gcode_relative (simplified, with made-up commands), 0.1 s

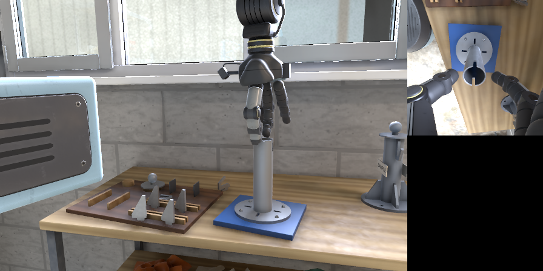R 701 5 213, 1 -1 -100, 99 16 1, 58, tips 0 -42 176, 30 125 157, 0 40 178, -30 124 157. Camera 28 -321 340, 79 58 -18, 59 -81 -2

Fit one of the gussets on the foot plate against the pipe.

G91 G1 X-9.3 Y14.7 Z11.5 A-1.4 B-0.7 C0.0 S58.0
